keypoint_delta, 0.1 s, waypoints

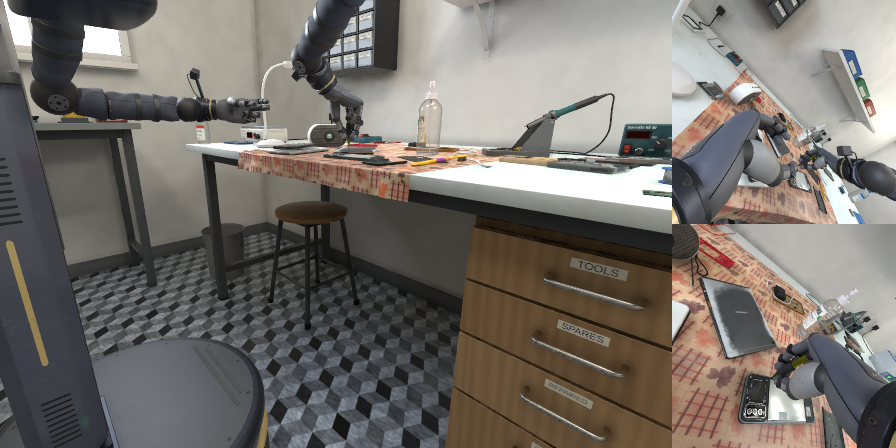R 32 37 970, 11 99 7, 85 -13 51, 3, tips 15 39 124, 24 60 126, 6 54 125, -10 43 56, -22 42 51. L -228 -48 1073, 85 0 -53, -53 0 -85, 35, tips 15 -22 124, 24 -72 125, 6 -72 125, -10 -40 66, -22 -39 59. Base. Camera 856, 0 29 96, 100 0 0

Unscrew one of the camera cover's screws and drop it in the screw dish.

R500503500504500503496501498t501508497i498491497m500499500r500499502l501500500 L500500500503500504498500496t500499500i500500500m500500500r500500500l500500499 B499500500
